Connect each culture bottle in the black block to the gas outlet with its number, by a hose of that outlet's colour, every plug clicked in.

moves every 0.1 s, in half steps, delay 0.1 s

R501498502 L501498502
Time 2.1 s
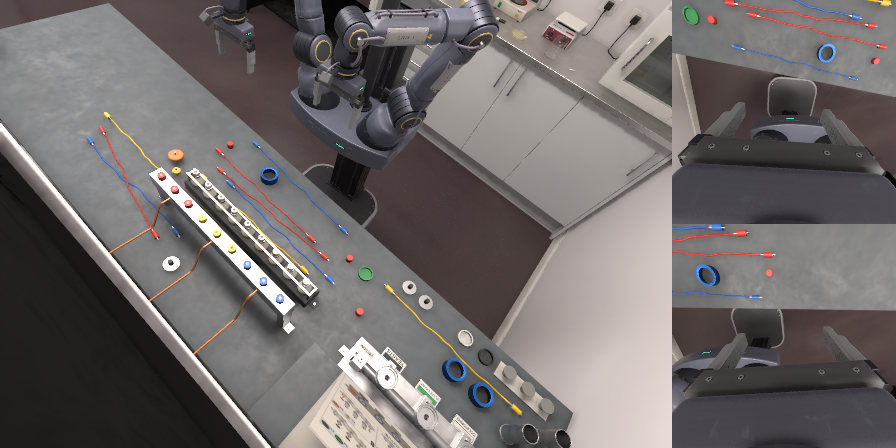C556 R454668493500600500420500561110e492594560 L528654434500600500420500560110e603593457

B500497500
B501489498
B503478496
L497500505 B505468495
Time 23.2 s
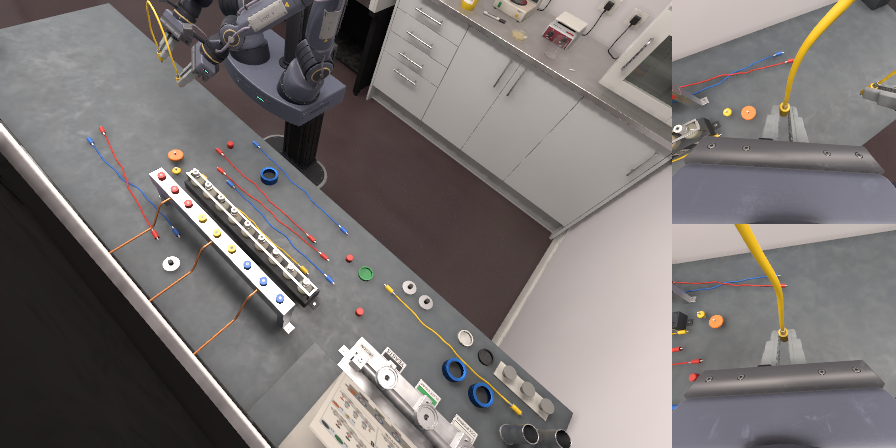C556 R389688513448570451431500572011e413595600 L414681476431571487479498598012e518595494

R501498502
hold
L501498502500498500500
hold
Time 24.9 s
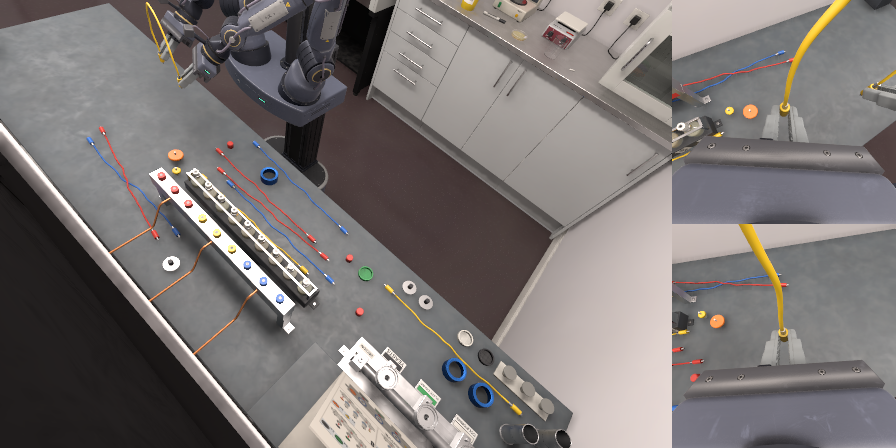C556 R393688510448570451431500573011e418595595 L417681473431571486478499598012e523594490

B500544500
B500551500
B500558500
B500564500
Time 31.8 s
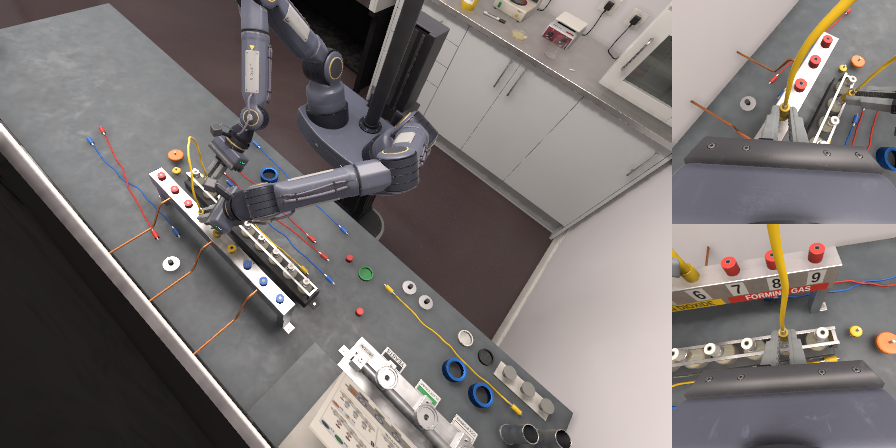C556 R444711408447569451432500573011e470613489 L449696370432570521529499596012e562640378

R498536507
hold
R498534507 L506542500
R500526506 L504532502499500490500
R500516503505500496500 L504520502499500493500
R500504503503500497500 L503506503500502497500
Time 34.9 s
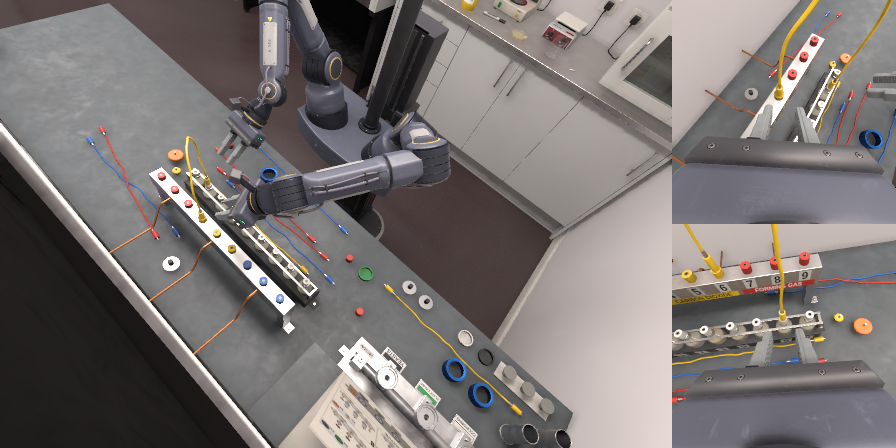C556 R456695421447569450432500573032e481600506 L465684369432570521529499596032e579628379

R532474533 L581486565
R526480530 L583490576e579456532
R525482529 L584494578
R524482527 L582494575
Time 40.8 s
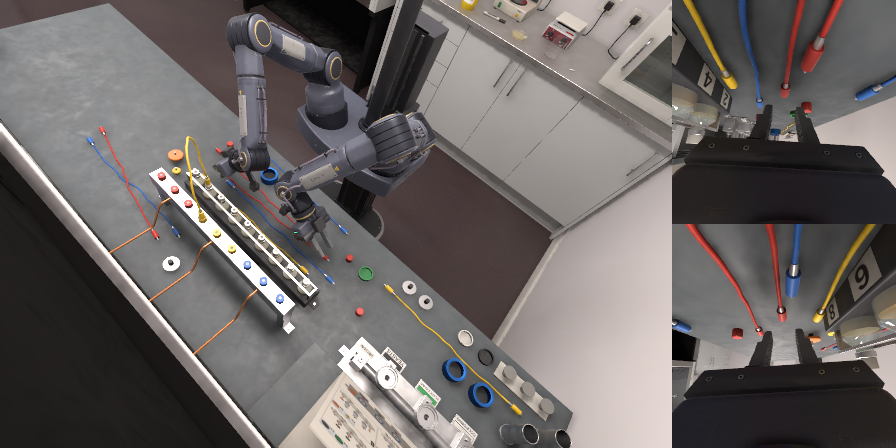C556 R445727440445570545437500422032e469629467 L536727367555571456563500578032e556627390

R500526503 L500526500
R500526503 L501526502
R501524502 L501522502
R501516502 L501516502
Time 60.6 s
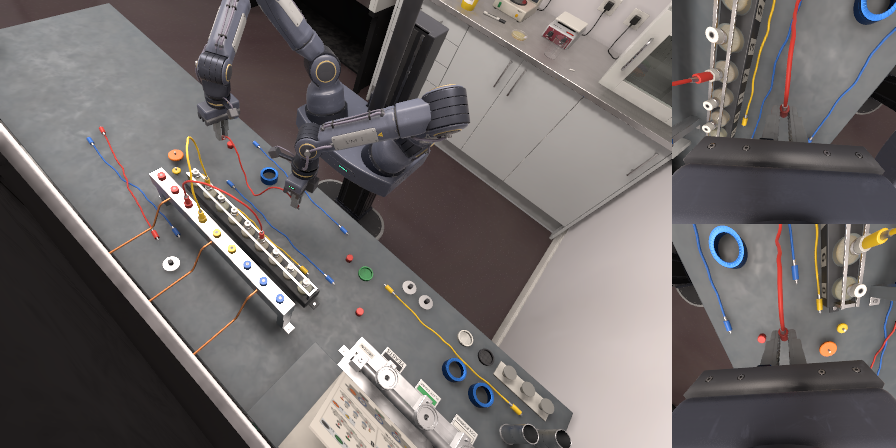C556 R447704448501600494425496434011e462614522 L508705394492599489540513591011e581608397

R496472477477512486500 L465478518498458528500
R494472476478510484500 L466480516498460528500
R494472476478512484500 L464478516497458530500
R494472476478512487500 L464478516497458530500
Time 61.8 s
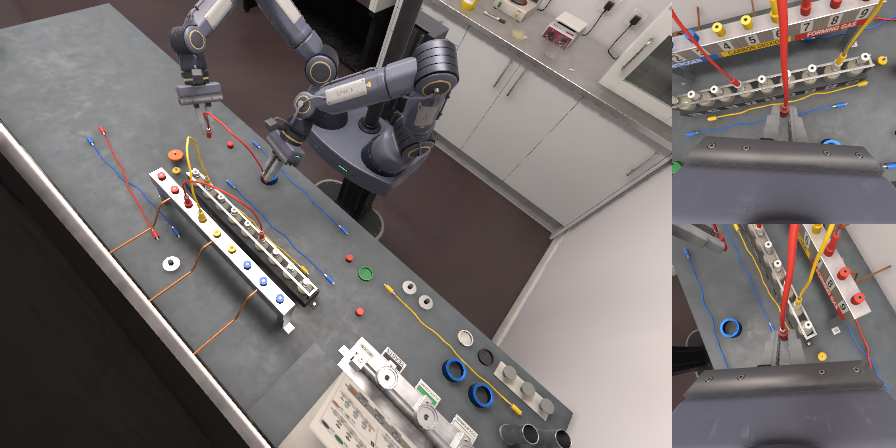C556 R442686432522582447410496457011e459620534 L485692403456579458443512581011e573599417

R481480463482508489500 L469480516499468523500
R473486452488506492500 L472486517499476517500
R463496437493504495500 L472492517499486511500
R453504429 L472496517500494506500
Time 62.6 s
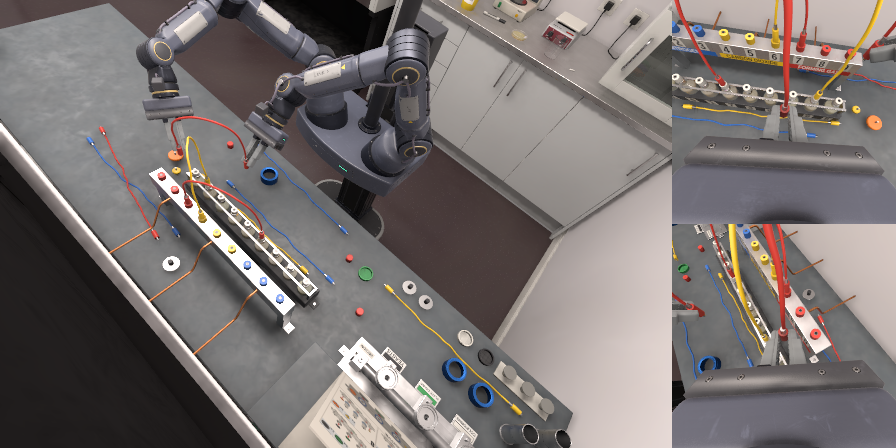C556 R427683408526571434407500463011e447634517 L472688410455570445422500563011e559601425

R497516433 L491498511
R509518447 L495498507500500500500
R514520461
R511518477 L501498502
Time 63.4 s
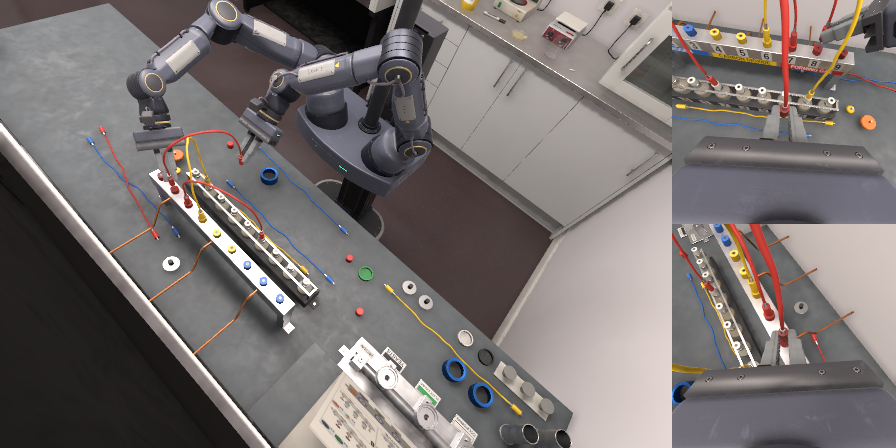C556 R426691390525571434407499464011e445642500 L468688413456570445422500563011e557602426

hold
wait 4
R506498500
hold
R504498499
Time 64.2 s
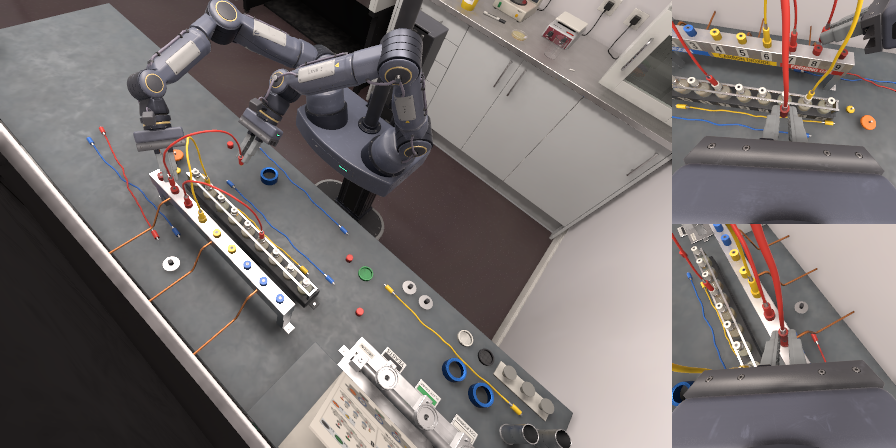C556 R427691390525571434407499464011e445642500 L468688413456570445422500563011e557602426

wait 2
R503500500
R503502500497500500500
R503508500
R501512502499500498500
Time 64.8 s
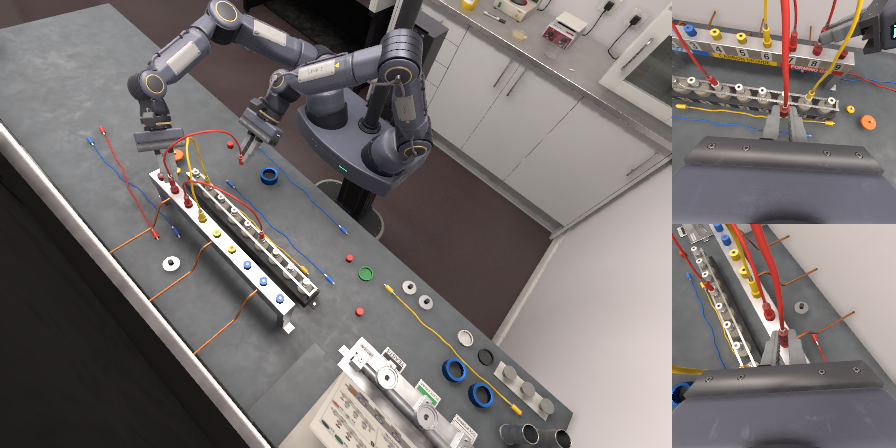C556 R427692390525570434407499464011e445643500 L468688413456570445422500563011e557602426

R504518502
R503522503503500500500
R501528502506500500500
R500538503508500501500 L503500497
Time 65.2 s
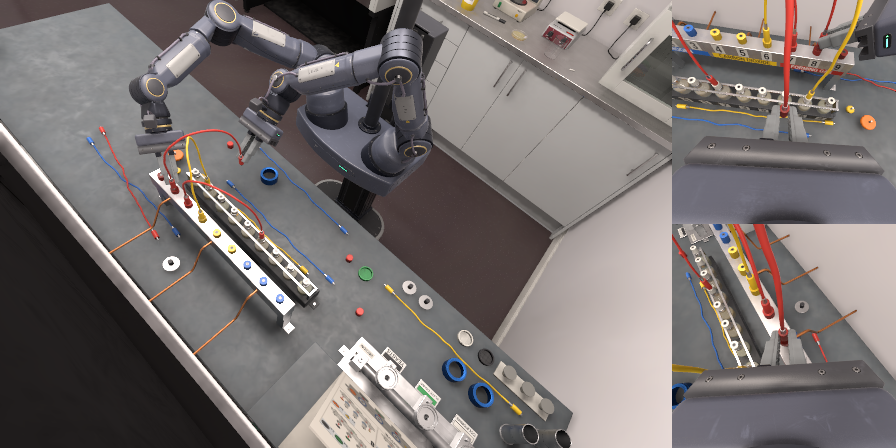C556 R427694390526570433407500464011e444645500 L469688413455570445422500563011e557602426

R501544504
R501550504510500502500
R501550504
hold
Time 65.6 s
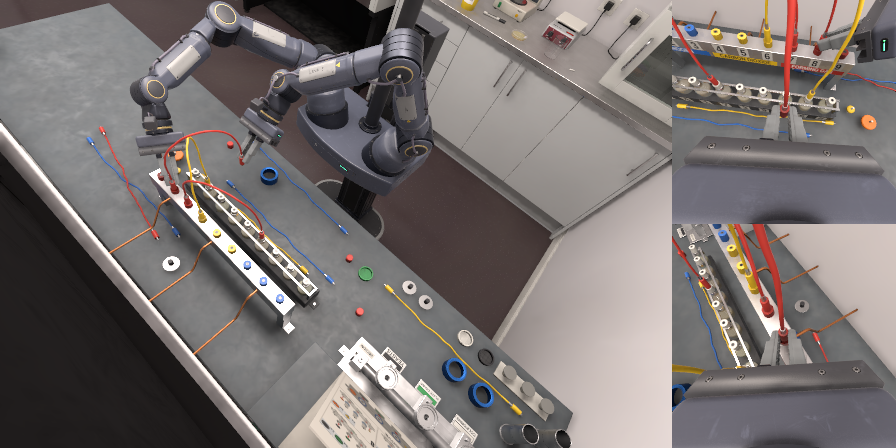C556 R427696390526570433407500464011e444646500 L469688413455570445422500563011e556602426

hold
R501540504
R501530504510500502500
R501518502507500502500e499506496
R503504500504500502500
R503492500501500502500
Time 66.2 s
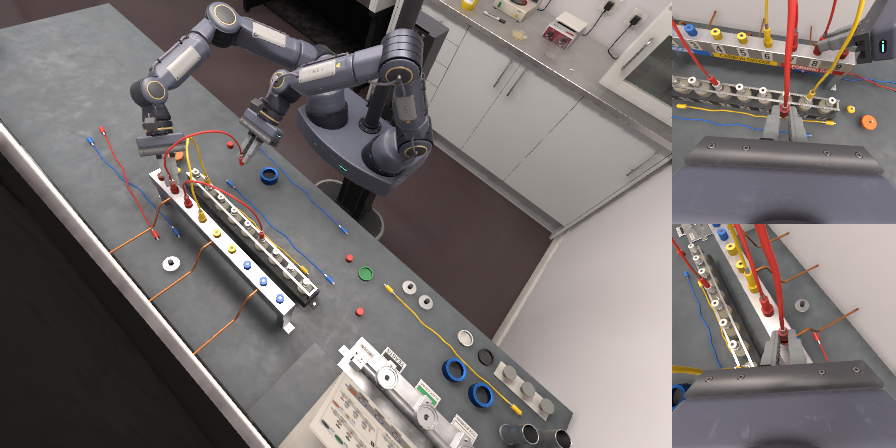C556 R427696390526570433407500464011e444646501 L469688412455570445422500563011e557602426

R504490499
hold
R503490500498500501500
hold
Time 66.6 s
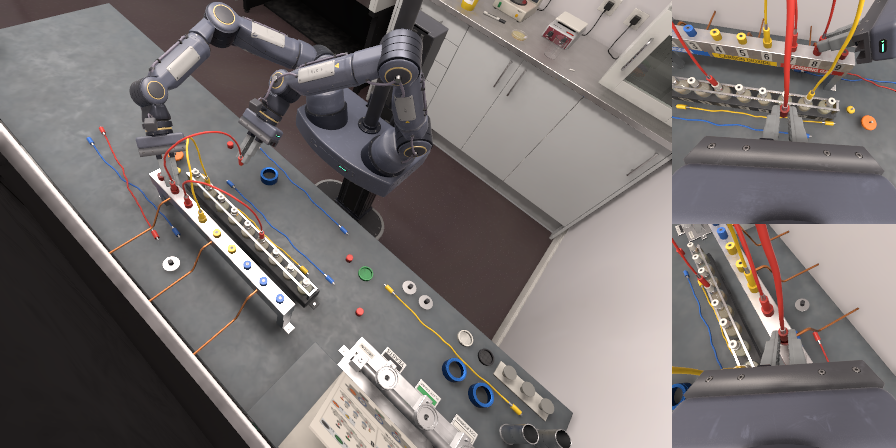C556 R427696390526570434407500464011e444645501 L468688412456571445422500563011e557602426

hold
R503490500497500500521
hold
hold
hold
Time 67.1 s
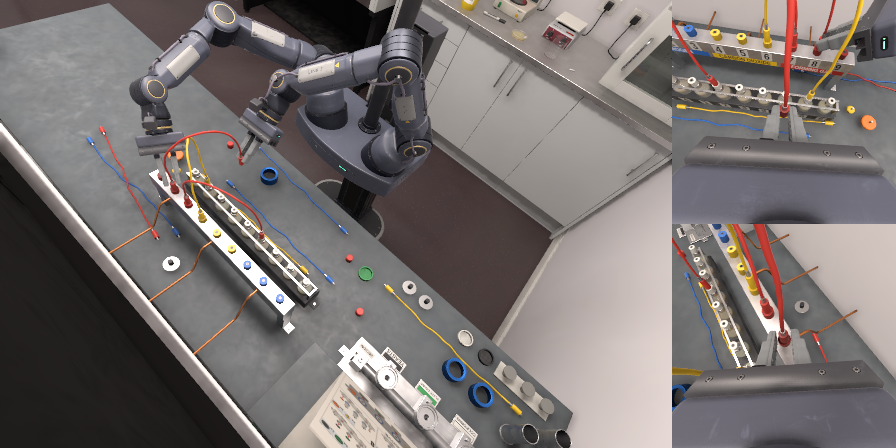C556 R427694390526570433407499464027e444645501 L468688412455570445422500563011e557602426

hold
hold
R503498503
R501494507
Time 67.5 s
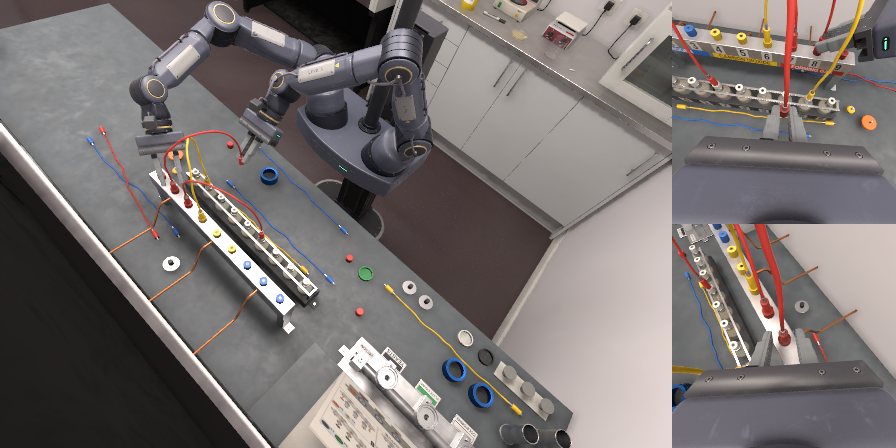C556 R427695390526570433407500464032e444645501 L468688412456570445422500563011e557602426

R496486514
R493478522
R489470536
R483464550
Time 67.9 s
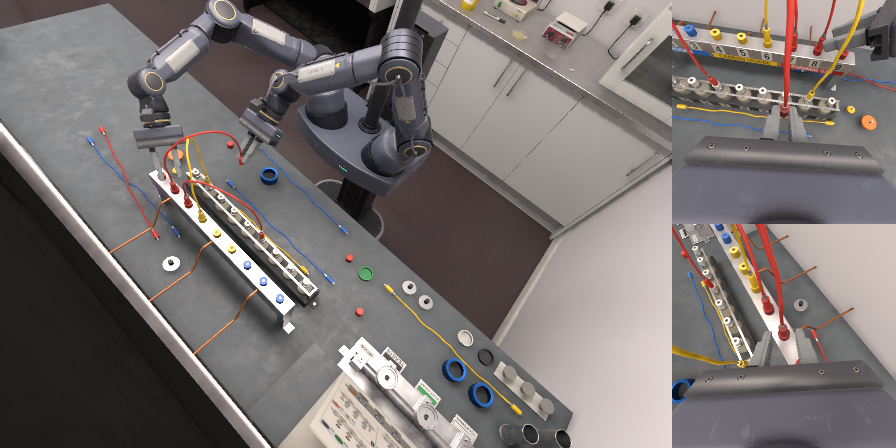C556 R425691394526570433407500464032e444644503 L468688412456570445422500563011e557602426

R473462563 L501498502
R470464575 L498498504
R469468586 L492500509
R471472597 L485500519
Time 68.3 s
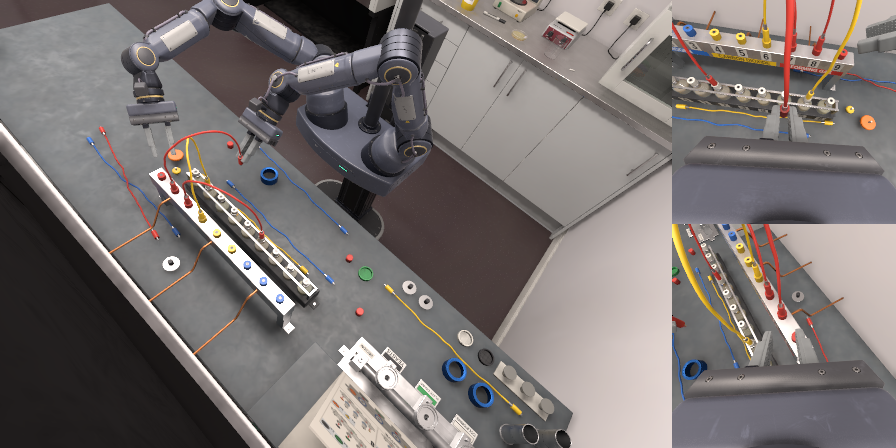C556 R419684408525570433407499464032e445639513 L468688413456570445422500563011e556602426

R476480606 L474498528
R482484612 L467498535
R486486617e520490581 L462500539
R486488617 L458498540
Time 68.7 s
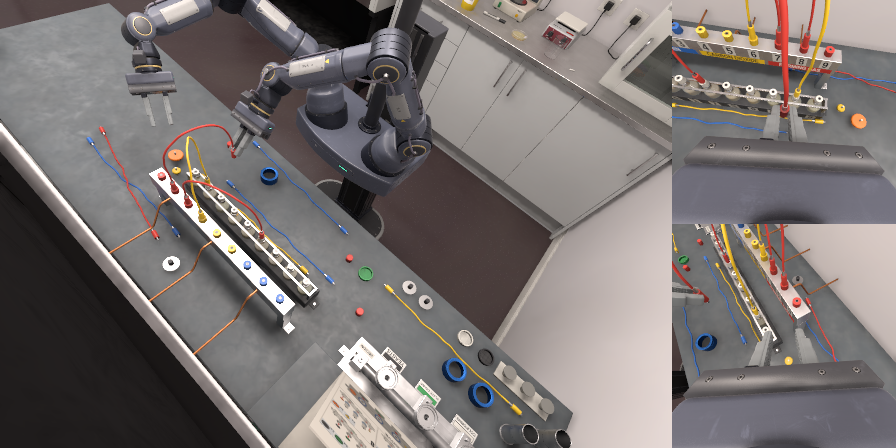C556 R413680431525570433407499464032e448635529 L461688419456571445422501563011e551604429

R489490614 L454502535
R495490600 L453510525
R503492580 L450524507
R510496560 L444534491
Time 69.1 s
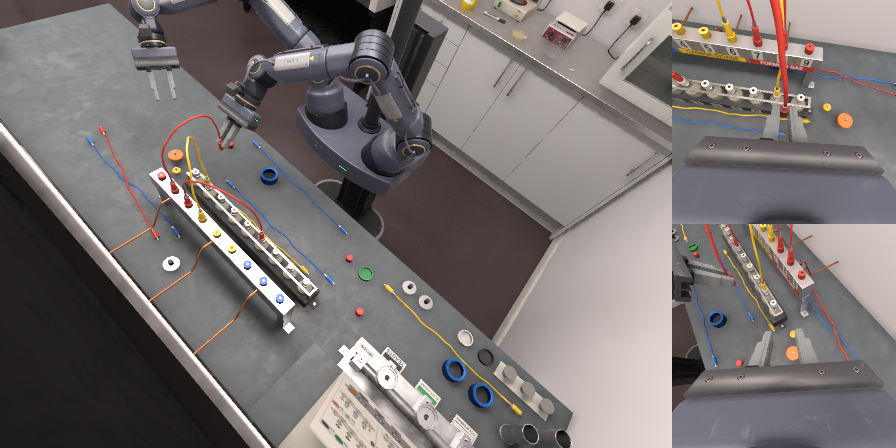C556 R411678454525570433407499464032e454632545 L451690426456571445422501563011e543610433

R516498545 L442544479
R518498535 L441548475
R517498528 L449546476
R514498519 L462540478e464550492
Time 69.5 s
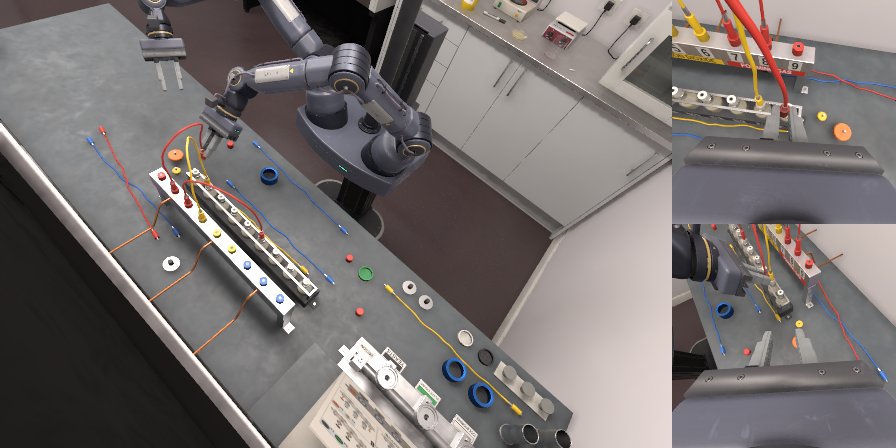C556 R414678463525570433407500464032e459630552 L438699421456571445422501563011e532620434

R511498512 L475530484e475538490
L488518489
L496510495
L502504499
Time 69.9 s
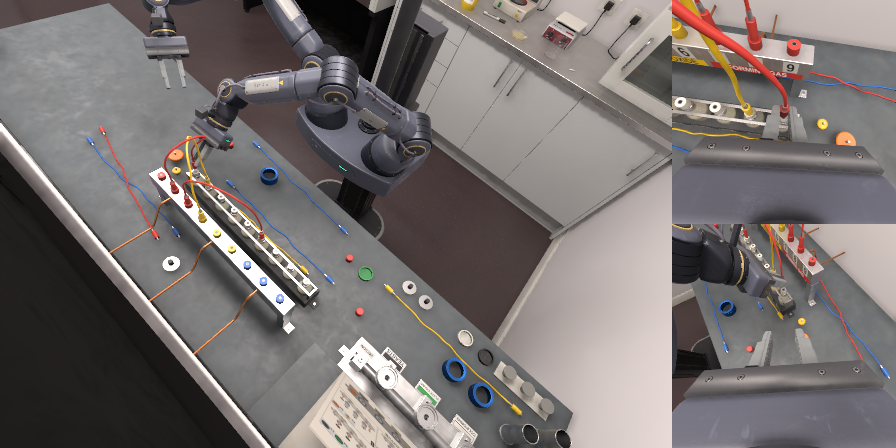C556 R415678466526570433407500464032e461629554 L433705418456571445422500563011e527628433

hold
L503498500
hold
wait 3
L503502500
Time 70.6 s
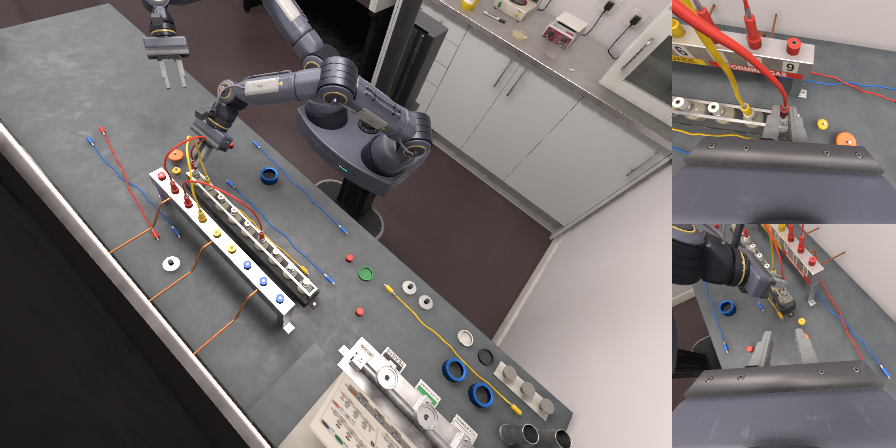C556 R415678466526570433407500464032e461629554 L433706418456570445422500563011e526628433

L503504500
L503508500
L503512500
L503518500502500499500
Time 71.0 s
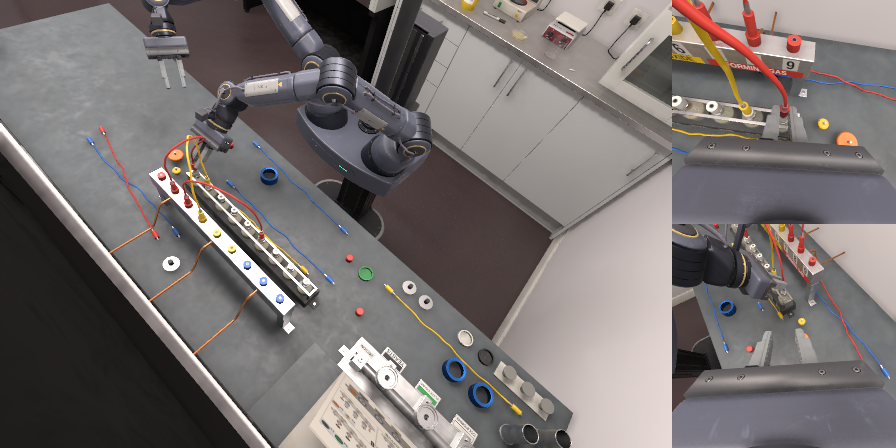C556 R415678466526570433407500464032e461629554 L433708418456571445422500563011e526629433

L504522499
R503498500 L504528499503498497500
L506538498503498495500
L506544498505500493500
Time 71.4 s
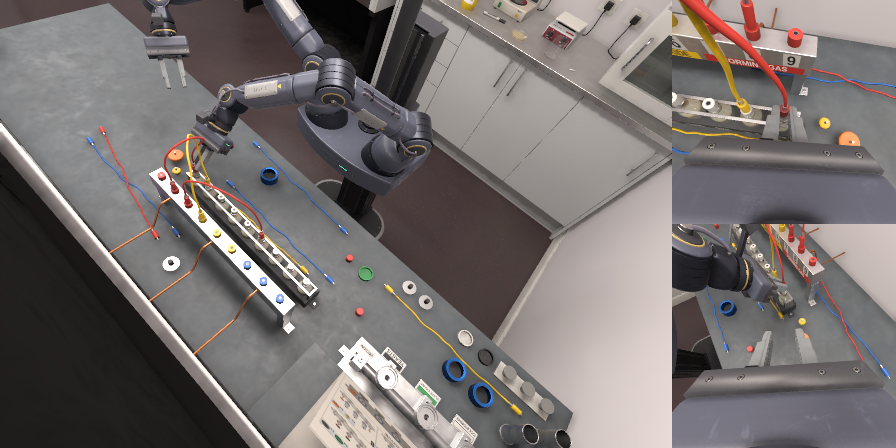C556 R415678466526570433407500464032e461629554 L433710418456571445422500562011e525630433

L507544496506500492500
L507544496
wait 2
L507542496
L506532498506500495500
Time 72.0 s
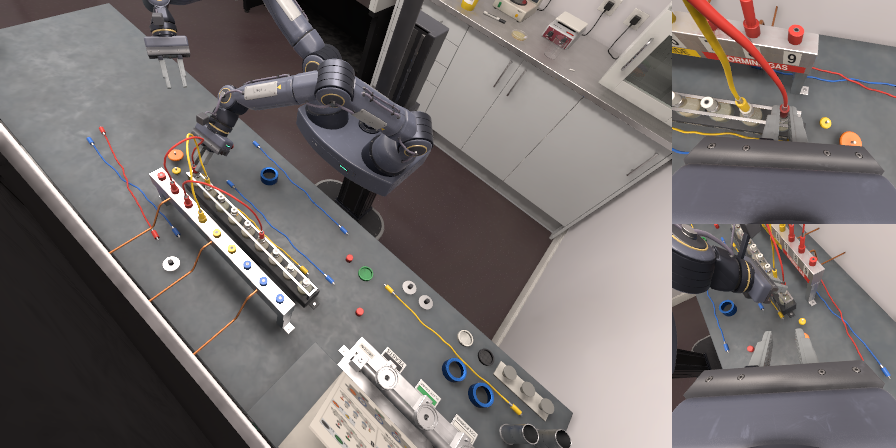C556 R415678466526570433407500464032e461629554 L433711418456570444422500562011e524631434

L504520499505500496500
L504508499503500497500
L503496500502502499500
L503492500500502500500
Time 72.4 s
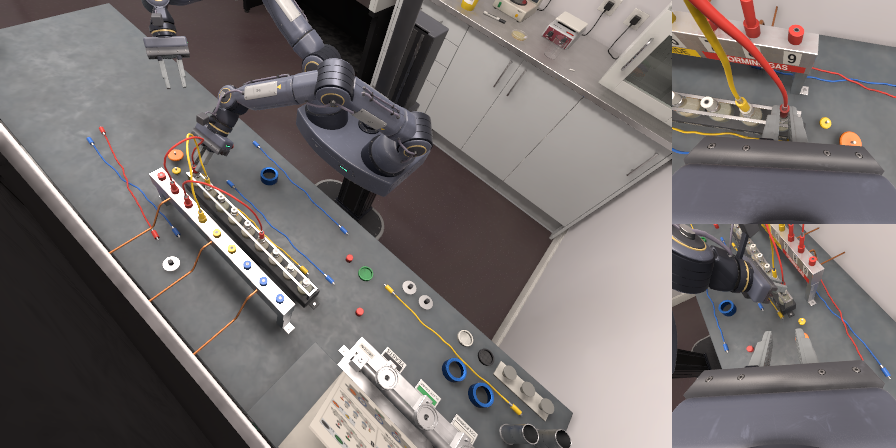C556 R415678466526570433407500464032e461629553 L433711418456570444422500562011e525630434

hold
hold
hold
hold
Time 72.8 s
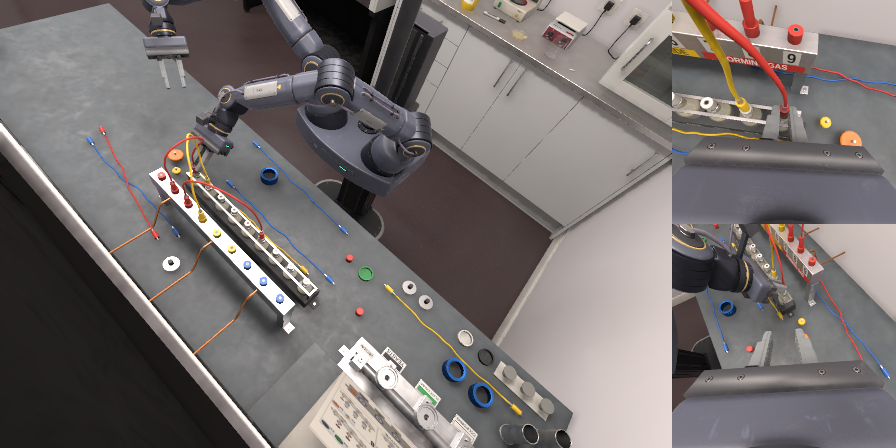C556 R415678466526570433407500464032e461629554 L433711418456571445422500563011e525630433

L503492500498500501521
hold
hold
hold
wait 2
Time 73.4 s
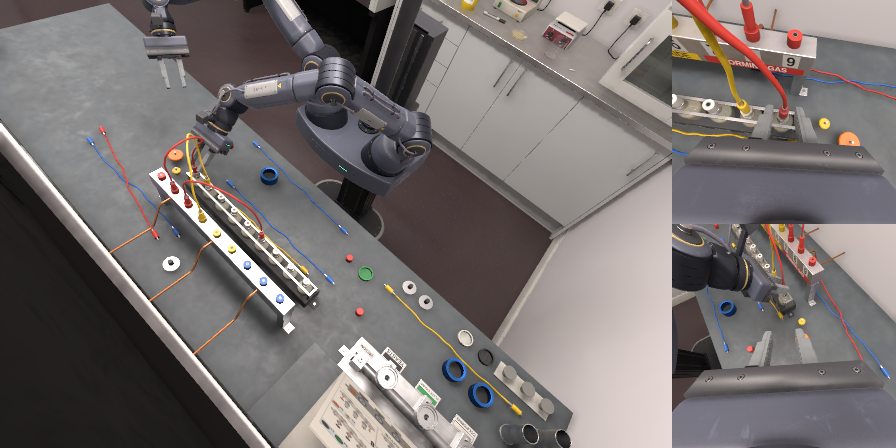C556 R415678466526570433407500464032e461628554 L433709418455570445422500563032e525629434

L504500502
L507496505
L512486511
R504498502 L519476518
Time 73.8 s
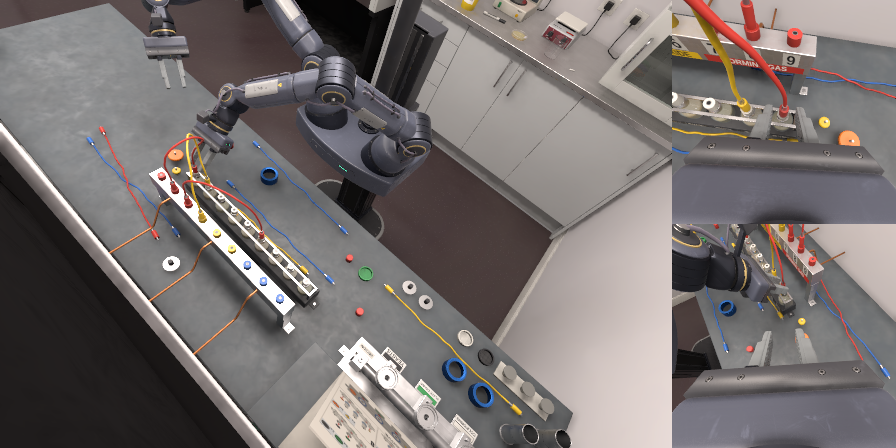C556 R415678466526570433407500464032e461629554 L434708419455570445422500563032e526628434

R507498505 L529464530
R511498506 L540456542
R515498511501500502500 L551446551
R519498515 L561438561e542448514
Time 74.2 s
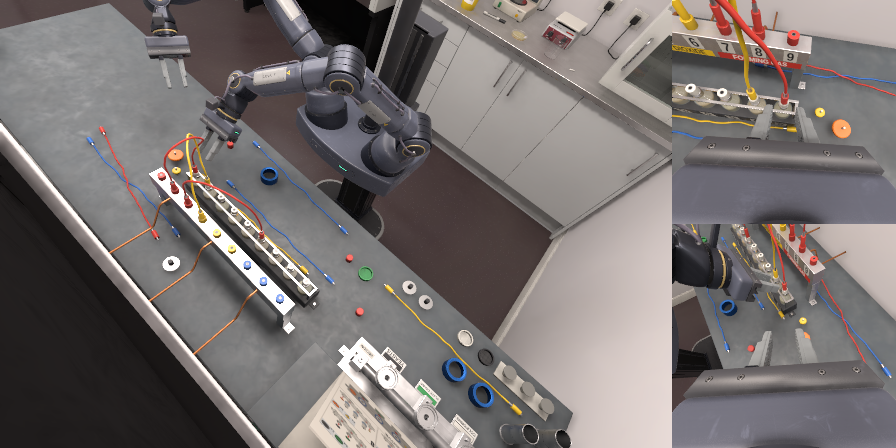C556 R416678467526570433407500464032e462628554 L440701426455570445422500563032e530622436

R520496517 L563436562
R519498515502500499500 L557442559
R515498514 L548454546
R511498509 L532470530
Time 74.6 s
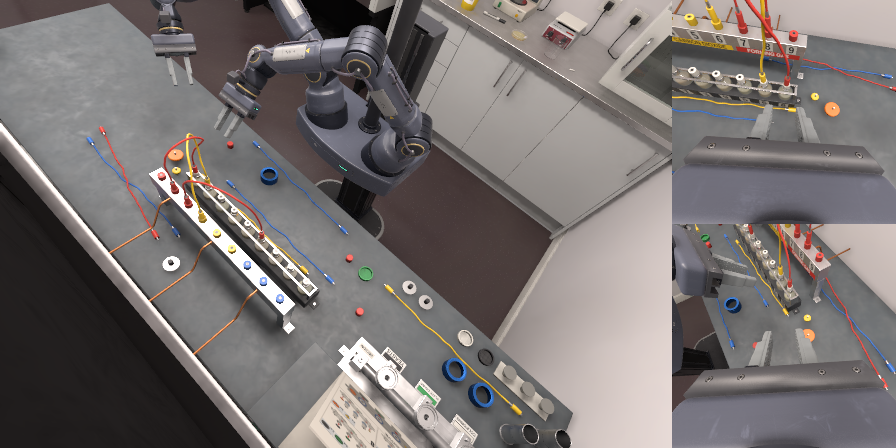C556 R419678470526570434407500464032e465625557 L452689439455570445422500563032e539611440

R507498505501500502500 L519482515
L508492506
hold
hold
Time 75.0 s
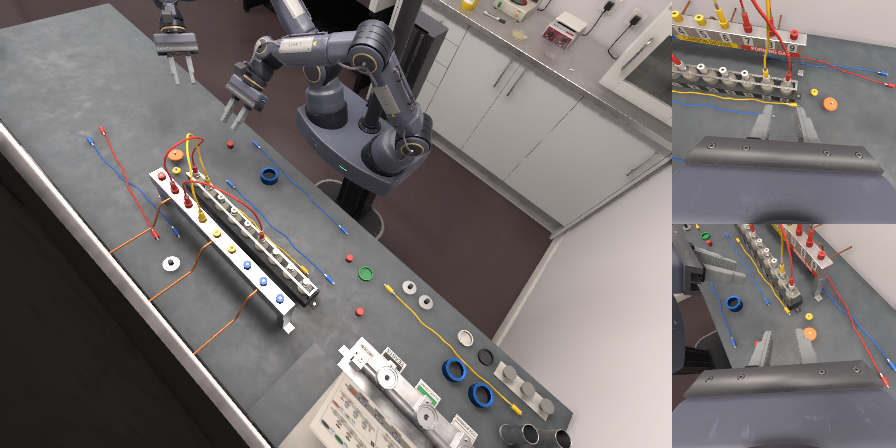C556 R420678471525571434407500464032e467624557 L455685442455570445422500563032e543608441

hold
R506502498501498502494 L511502491500504497488
R509506492504496505500 L521506479500510494500
R511514482508494506500 L538510458499520487500
R514522477514492509500 L550516442498528483500
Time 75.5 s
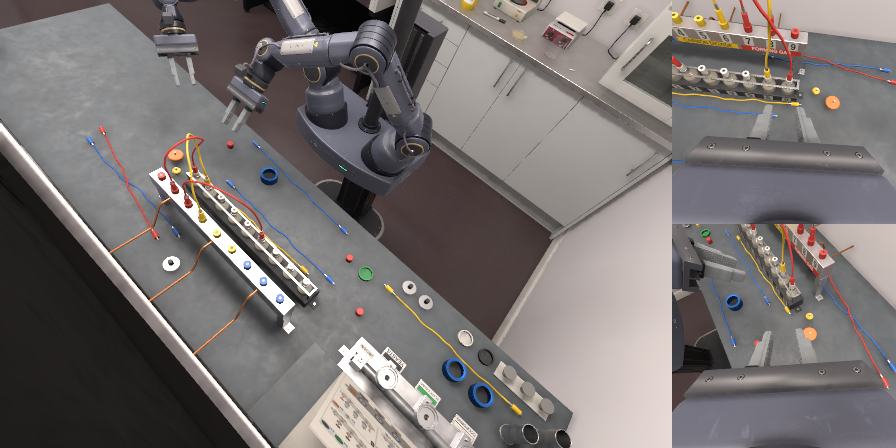C556 R421679470525573436407499462032e466624556 L457686439455572447426503567032e546606437

R516528470518490511500 L563522429499536477500
R518530469519488513500 L569524424497542476500
R519532467519486515500 L573524417499544474500
R518532466519486515500 L573524417499542474500e570496425
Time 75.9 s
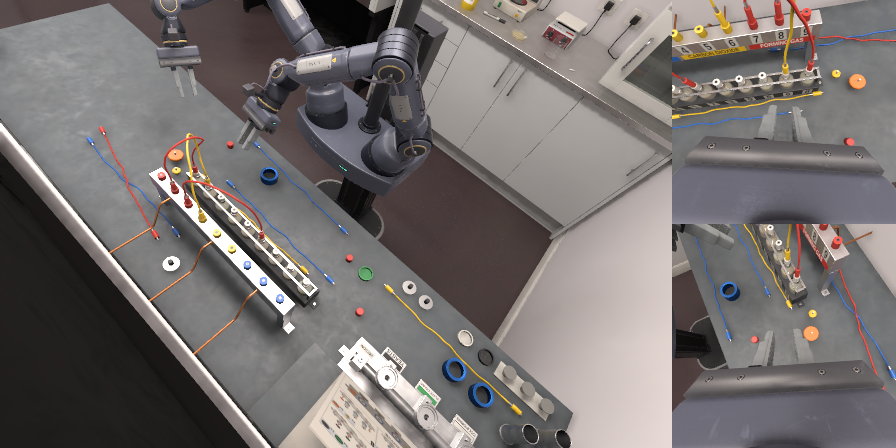C556 R423685464524581446410497456026e464623550 L469691426454577457445513582020e556602425

R518532466519488513500 L575524418497542473500e570502431
R518534466519488513500 L575526415497544473500e569504436
R518530466519486515500 L575524418496542474500e564506446
R518530466519486515500 L576524414496544474500
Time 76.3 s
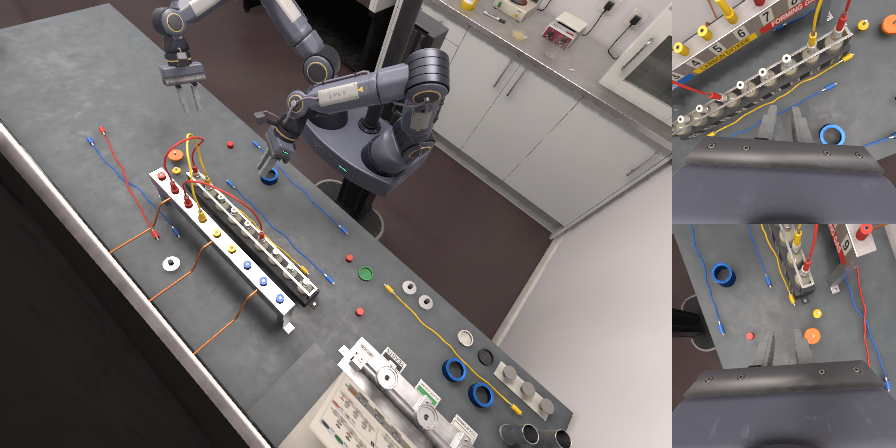C556 R427693456520591462416495445026e459622539 L486697406459586471481523595020e575602408

R516530467520488514500 L576524417497544473500
R518532469520488514500 L575524415497544473500
R518532466519486513500 L576524414496544474500
R516530467519486513500 L578526416496544474500
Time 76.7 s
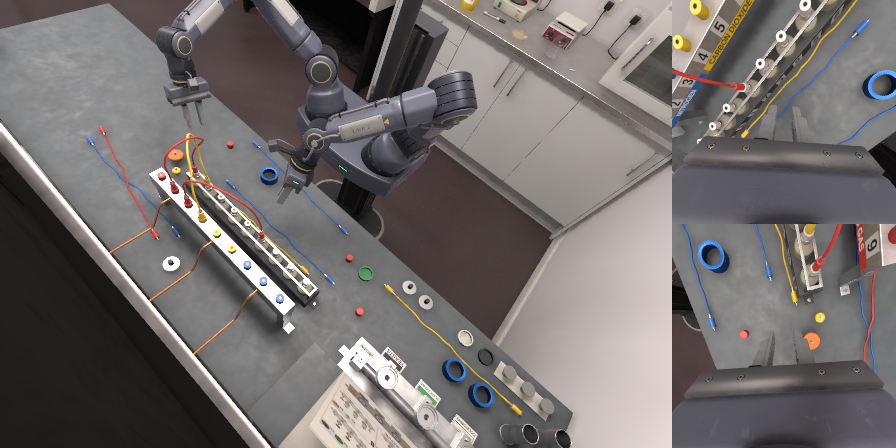C556 R430699449514596476422496438026e456623531 L499702390467592480512525596020e585605400

R516530467519488515500 L578524416497544473500
R515530468519488515500e484516442 L578526416497544473500
R513532470516488512500 L567528422496540477500
R508538469515490511500 L555532430496534480500
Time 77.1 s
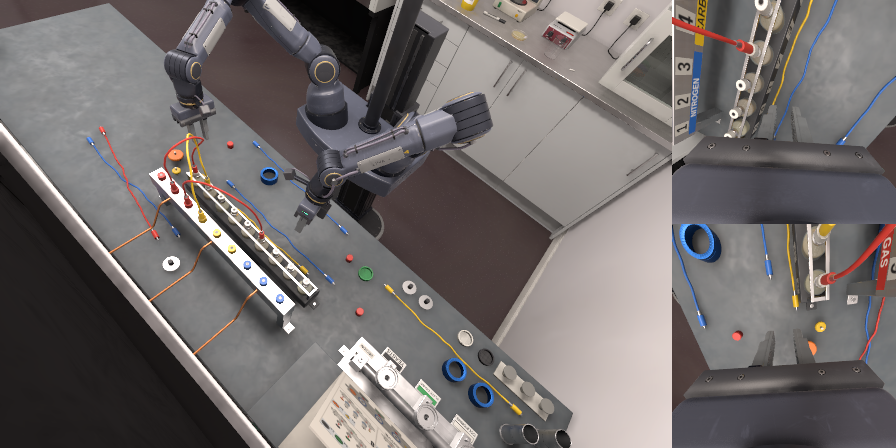C556 R433706442506599491429498430026e453625519 L516707371480597487546521586020e594610393

R502544475511492506500 L537540446497526484500e500536463
R497552479507494505500 L518548460499516490500
R490556482 L500556473499508496500
R488558484 L491558481
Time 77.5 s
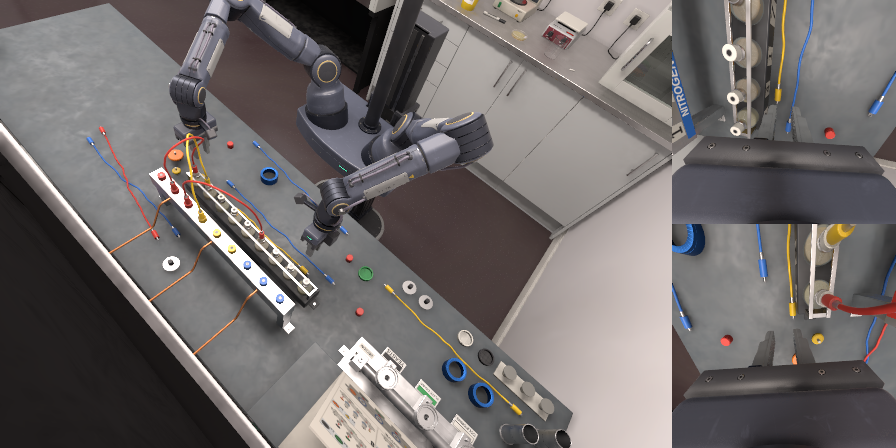C556 R433718435500600500434500425026e449632506 L524717358489599489565515575020e593619384

R488548489 L489548488
R493536492 L492534491
R496520495 L496518495
R499508498 L497508500
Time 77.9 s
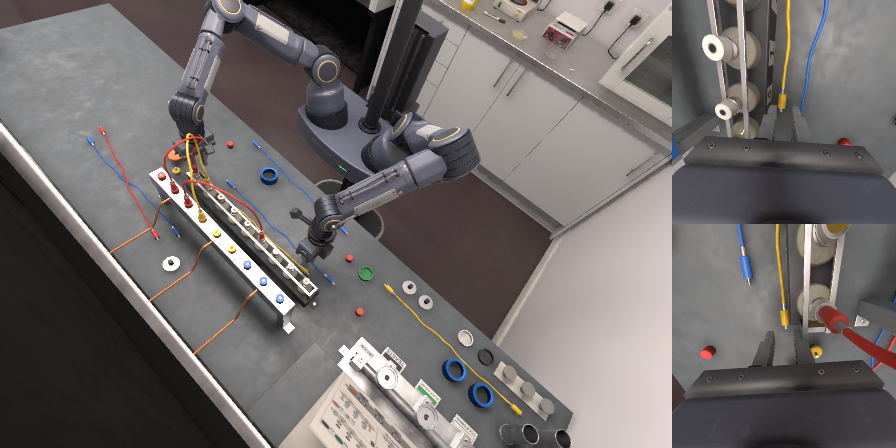C556 R431727433500600500434500425026e447637504 L522727355489599488565516574020e590623381

hold
L501500502
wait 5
R500500503 L500498503
hold
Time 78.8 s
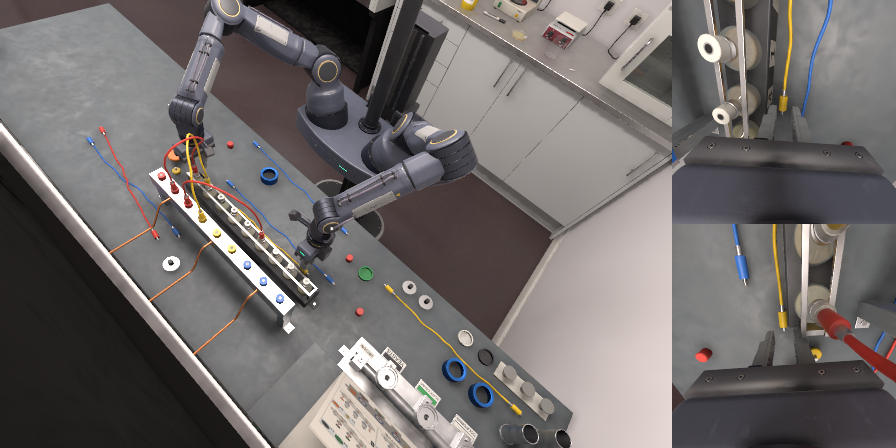C556 R430728433500600500434500425026e447638503 L521728355489599488565516574020e589624380

L500498503
hold
hold
R501504502 L501504502
R501510502 L500510500
